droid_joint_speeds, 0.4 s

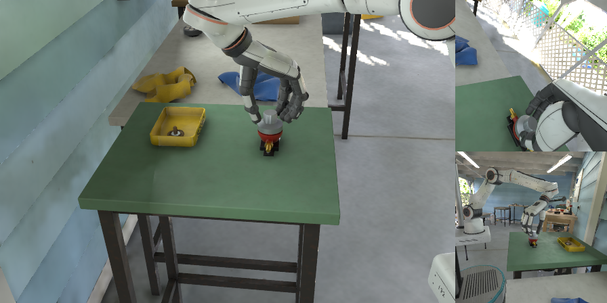R joints 41 34 71 -71 119 86, 415 -475 943, -1 1 -100, -97 -26 1, 39, tips 22 36 177, 30 97 178, 5 97 178, -18 96 172, -39 99 155. Torso joints 416. Camera 602 472 1458, -8 -84 -54, -99 12 -4

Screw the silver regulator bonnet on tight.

[-0.03, -0.64, 0.94, 0.30, -1.56, -0.43, 0.47, 0.000, -0.031, 0.000, 0.000, 0.028, 0.000, 0.000, 0.032, 0.001, 0.000, 0.032, 0.000, 0.000, 0.033, 0.000, 0.000]
